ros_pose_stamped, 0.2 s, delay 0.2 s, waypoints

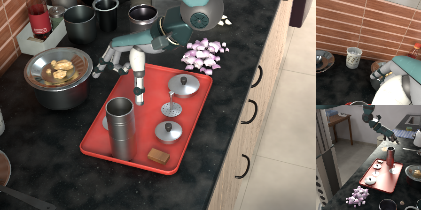R 513 75 204, 23 40 -89, 90 -42 4, 72, tips 15 -12 123, 15 106 124, 6 43 74. Camera 208 792 894, 21 -69 -69, -96 -27 -3
pose: {position: {x: 0.5133, y: 0.0748, z: 0.2036}, orientation: {x: -0.817, y: -0.525, z: -0.211, w: 0.111}}
gripper: {position: 0.0721}
thumb: {thumb_x: 0.0151, thumb_y: -0.0124, thumb_z: 0.1229}
index: {index_x: 0.0152, index_y: 0.1058, index_z: 0.1236}
middle: {middle_x: 0.0063, middle_y: 0.0435, middle_z: 0.0742}

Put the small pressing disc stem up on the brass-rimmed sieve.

pose: {position: {x: 0.5063, y: 0.0624, z: 0.1936}, orientation: {x: -0.817, y: -0.525, z: -0.211, w: 0.111}}
gripper: {position: 0.0582}
thumb: {thumb_x: 0.0151, thumb_y: -0.0004, thumb_z: 0.1249}
index: {index_x: 0.0152, index_y: 0.0939, index_z: 0.1256}
middle: {middle_x: 0.0063, middle_y: 0.0435, middle_z: 0.0739}
